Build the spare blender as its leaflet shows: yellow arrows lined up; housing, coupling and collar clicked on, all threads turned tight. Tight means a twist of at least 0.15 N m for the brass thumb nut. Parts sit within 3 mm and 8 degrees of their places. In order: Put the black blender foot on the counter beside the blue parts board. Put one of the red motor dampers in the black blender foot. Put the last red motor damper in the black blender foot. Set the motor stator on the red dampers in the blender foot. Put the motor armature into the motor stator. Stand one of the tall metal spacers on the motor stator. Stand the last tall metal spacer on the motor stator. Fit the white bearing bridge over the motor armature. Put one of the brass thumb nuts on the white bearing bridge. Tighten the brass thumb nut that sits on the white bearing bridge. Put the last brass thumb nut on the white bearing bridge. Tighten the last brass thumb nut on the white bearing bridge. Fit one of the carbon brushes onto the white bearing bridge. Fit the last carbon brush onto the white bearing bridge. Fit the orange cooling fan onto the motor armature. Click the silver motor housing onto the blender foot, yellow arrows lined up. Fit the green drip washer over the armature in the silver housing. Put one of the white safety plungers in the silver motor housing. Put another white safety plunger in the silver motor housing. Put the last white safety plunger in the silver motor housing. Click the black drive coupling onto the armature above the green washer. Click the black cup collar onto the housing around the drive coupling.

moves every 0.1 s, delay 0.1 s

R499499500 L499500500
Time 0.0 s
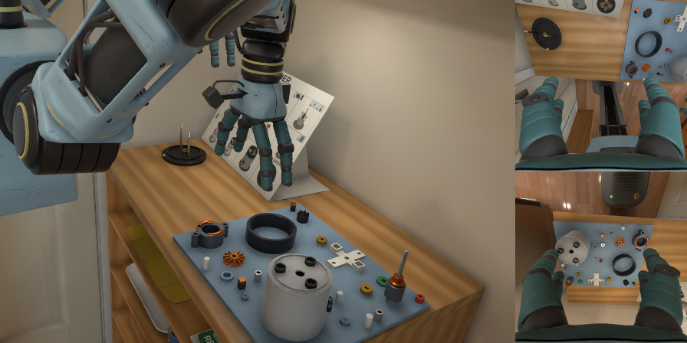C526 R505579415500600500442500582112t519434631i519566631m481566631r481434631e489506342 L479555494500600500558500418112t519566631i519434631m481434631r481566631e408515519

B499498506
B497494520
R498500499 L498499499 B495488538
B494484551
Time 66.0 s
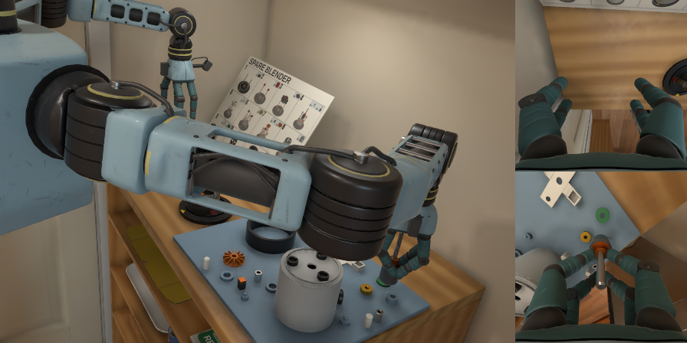C526 R569620416500600500598500481012t518486630i519514630m481505630r481495631e527558352 L458606548500600500552500414091t518553631i519446631m481447631r481553631e387542517

R445487544500507500500
R443488546500508500500
R442488546500509500500e508499527
R442488546500509501500e508499531
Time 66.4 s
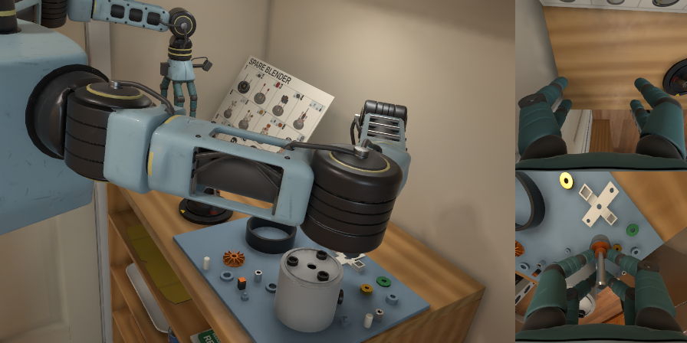C526 R554616428501600500597499474012t518486630i519514630m481505630r481495631e528558355 L458606548500600500552500414091t518553631i519446631m481447631r481553631e387542517

R442488546500510501500e508498537
R441489546500510501500e507498541
R442489546501510500500
R442489546501510500500
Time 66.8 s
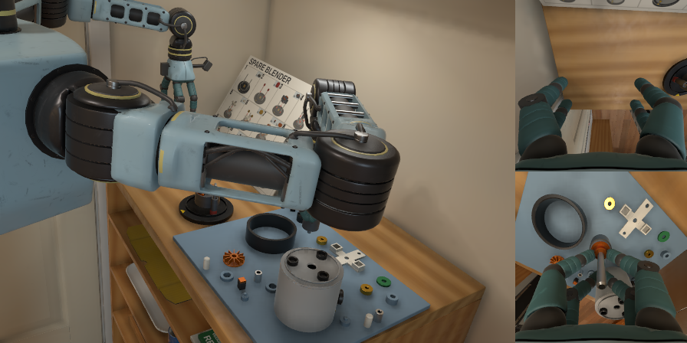C526 R533613444500600499593499463012t518486630i519514630m481505630r481495631e530557370 L458606548500600500552500414091t518553631i519446631m481447631r481553631e387542517

R442488546501510500500
R442488546500510500500
R442489546500510500500
R442489545501509500500
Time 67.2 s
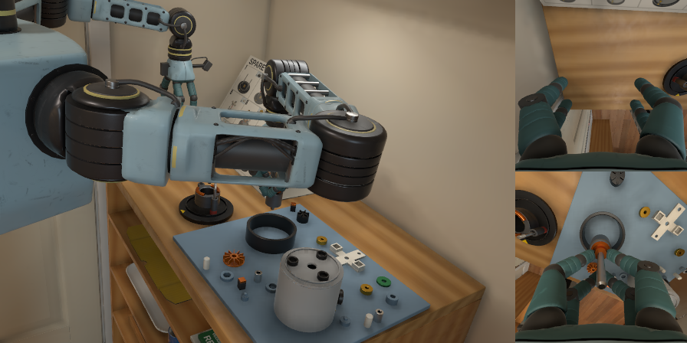C526 R514609459501600499588499452012t518486630i519514630m481505630r481495631e529557387 L458606548500600500552500414091t518553631i519446631m481447631r481553631e387542517

R443489545501508501500
R444490544501508501500
R449492540501507500500
R455495534501505500500
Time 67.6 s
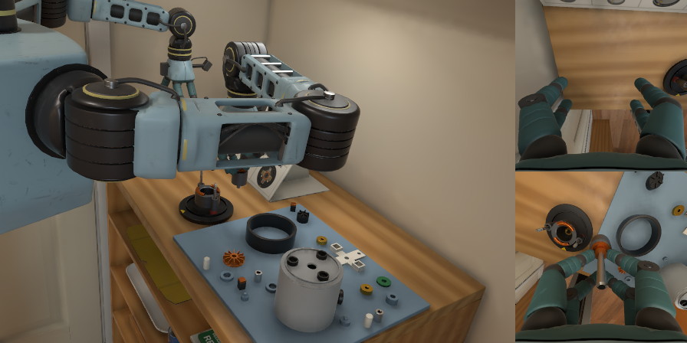C526 R497607472500600499584499445012t518486630i519514630m481505630r481495631e525557401 L458606548500600500552500414091t518553631i519446631m481447631r481553631e387542517

R465501527501504500500
R474508520
R484515512
R491519506
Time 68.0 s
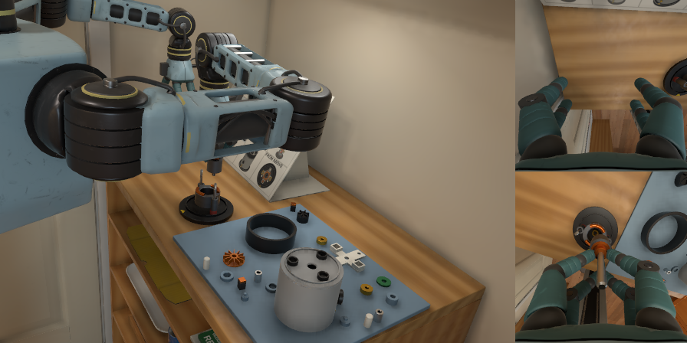C526 R483607482500600499580499441012t518486630i519514630m481505630r481495631e517557414 L457606548500600500552499414091t518553631i519446631m481447631r481553631e387542517

R496515502
hold
hold
hold
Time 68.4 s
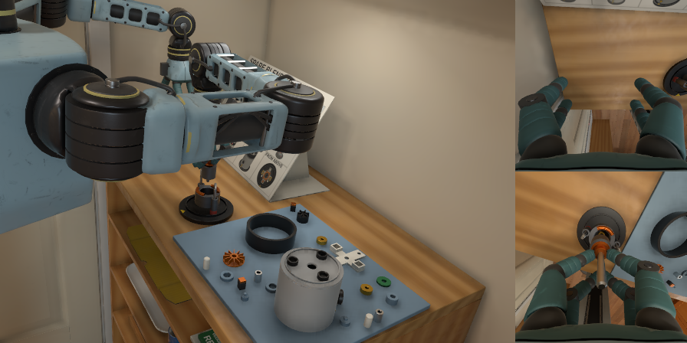C526 R482612483500600499580500440012t518486630i519514630m481505630r481495631e516559415 L458606548500600499551499414091t518553631i519446631m481447631r481553631e387542517

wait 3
R500499498
R501499497
hold
hold
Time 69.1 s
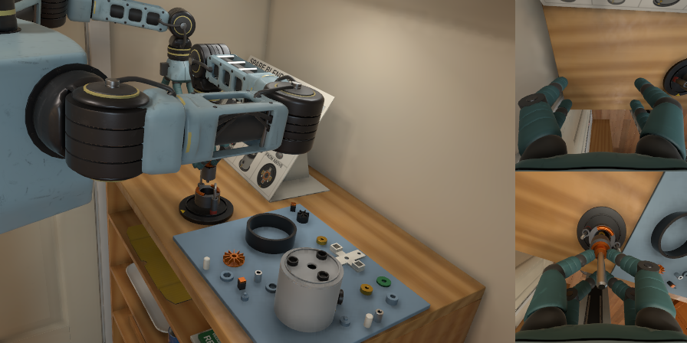C526 R482612483500600500580500440012t518486630i519514630m481505630r481495631e517559415 L458606548500600499552499414091t518553631i519446631m481447631r481553631e387542517

hold
hold
R499501498
R499504498
R499507497500500499500
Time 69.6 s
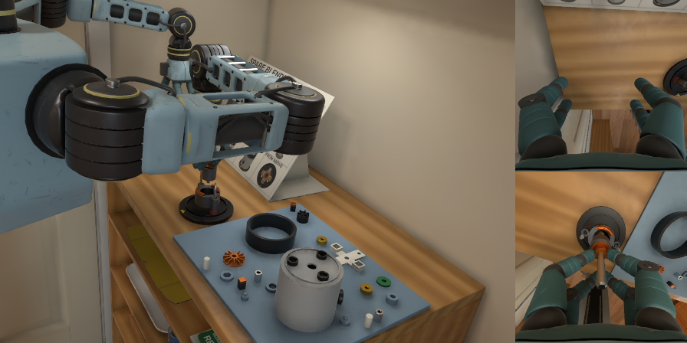C526 R482613483500600500580500441012t518486630i519514630m481505630r481495631e517560415 L458606548500600499552499414091t518553631i519446631m481447631r481553631e387542517

R499508497i499476487
R499508498
R499508498501500499500
R499508499
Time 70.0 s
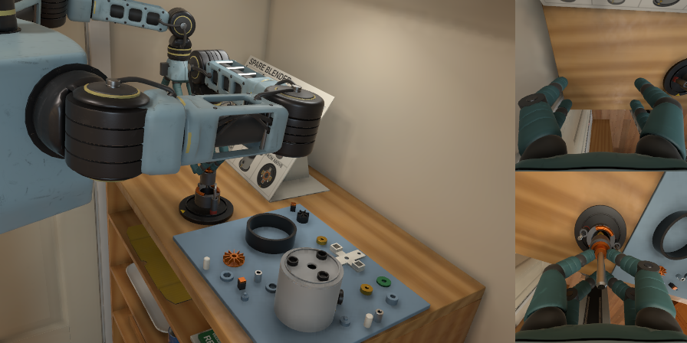C526 R482616482501600499580499440012t518486630i519514630m481505630r481495631e517560415 L458606548500600499552499414091t518553631i519446631m481447631r481553631e387542517

R499508498501500499500
R500508499
R500508499500500499500
R500508499
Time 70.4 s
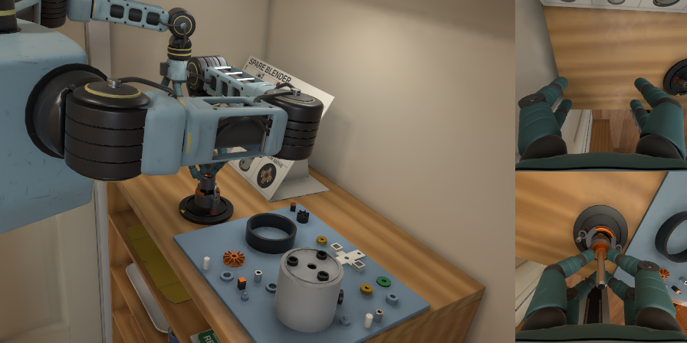C526 R482619483501600500580499440012t518486630i519514630m481505630r481495631e517562415 L458606548500600499552499414091t518553631i519446631m481447631r481553631e387542517

R499509498500500499500
R499511498
R499513498
R500512498
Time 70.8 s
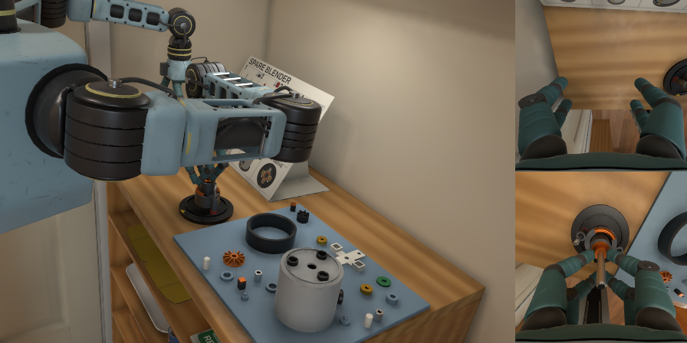C526 R481623482502600500580498440012t518486630i519514630m481505630r481495631e516564415 L458606548500600499552499414091t518553631i519446631m481447631r481553631e387542517

R500511499
R500510499
R500509499
R499506498
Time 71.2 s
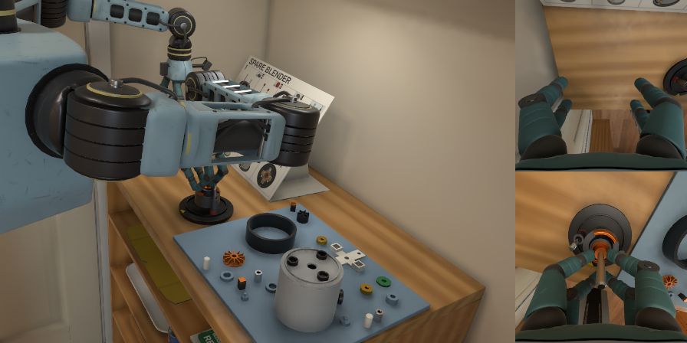C526 R482627482502600500580498440012t518486630i519514630m481505630r481495631e516565415 L458606548500600499552499414091t518553631i519446631m481447631r481553631e387542517

hold
hold
R500499499
R500499499
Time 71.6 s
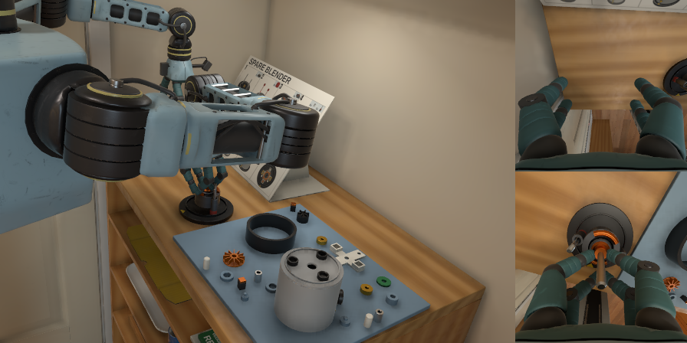C526 R481628482502600500580498440012t518486630i519514630m481505630r481495631e516566415 L458606548500600499552499414091t518553631i519446631m481447631r481553631e387542517

hold
Rt500507498i500487495m500487494r500513494
Rt500499500i500499500m500499500r500499500
R500496499t500498500i500502500m500502500r500498500
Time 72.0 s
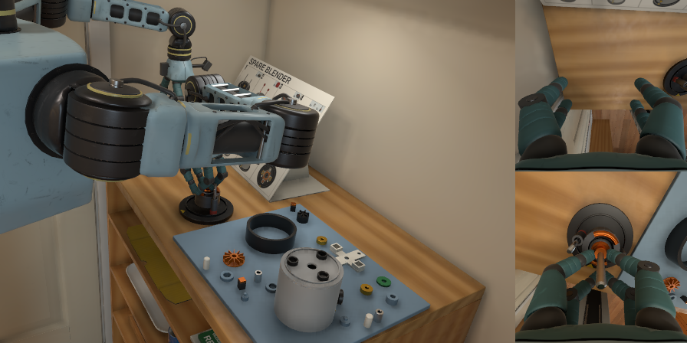C526 R482628482502600500580498440012t518485630i519514630m481506631r481495631e516566415 L458606548500600499552499414091t518553631i519446631m481447631r481553631e387542517

R500493499t500496500i500504500m500504500r500496500
R499484499i500504499m500504499r500497499
R499473499t500497500i500503500m500505500r500496500
R499471498t500500501i500501500m500509500r500490500
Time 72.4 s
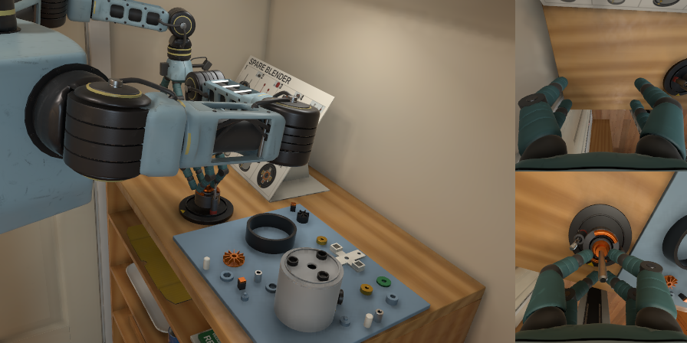C526 R481625483502600500580498440020t518481630i519518630m481509631r481491631e516565415 L458606548500600499552499414091t518553631i519446631m481447631r481553631e387542517

R500479498m500509500
hold
R500496499i500501501
hold
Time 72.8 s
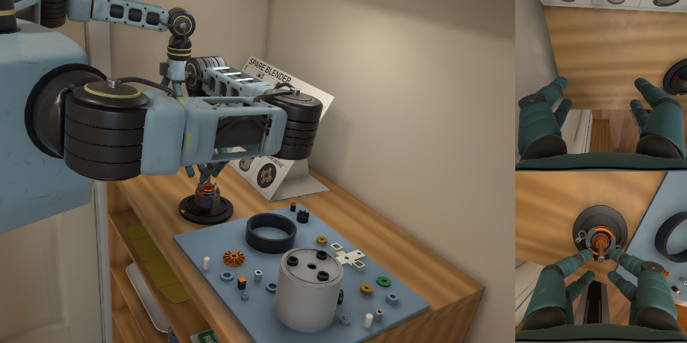C526 R481618482502600500580498440021t518482631i519518631m481518631r481482631e517562415 L457606548500600499552499414091t518553631i519446631m481447631r481553631e387542517

Rt500499500r500499500
Ri500501500m500501501r500499500
R500491498t500490500i500510500m500510501r500490500
R500477498r500490500
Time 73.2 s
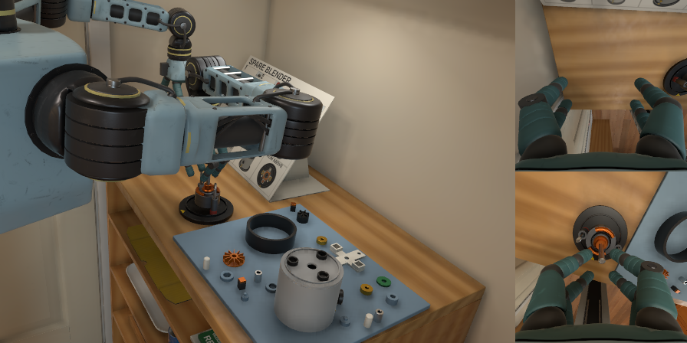C526 R481618482502600500580498440023t518481631i519520631m481520631r481481631e516562415 L458606548500600499551499414091t518553631i519446631m481447631r481553631e387542517

R503469495m500508500
R508470489
R518477478500498500500
R530485467499497500500
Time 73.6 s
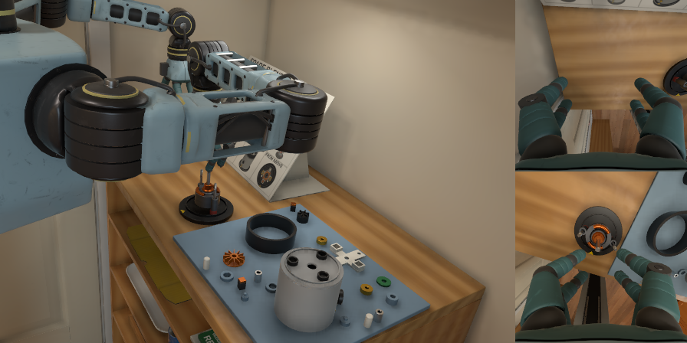C526 R484609480502600500581498441041t518472631i519529631m481528631r481471631e519557412 L457606548500600499552499414091t518553631i519446631m481447631r481553631e387542517

R539492457499495501500e523494454
R544498451499494501500
R547501448500493500500
R547503446500492500500
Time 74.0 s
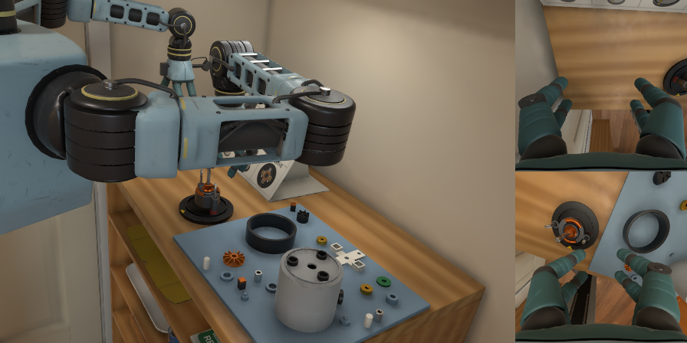C526 R496607468502600500584499445042t518472631i519529631m481529631r481471631e525556401 L458606548500600499552499414091t518553631i519446631m481447631r481553631e387542517

R548504446499492500500
R548504446499491501500
R548504446499491501500
R548504446499490501500
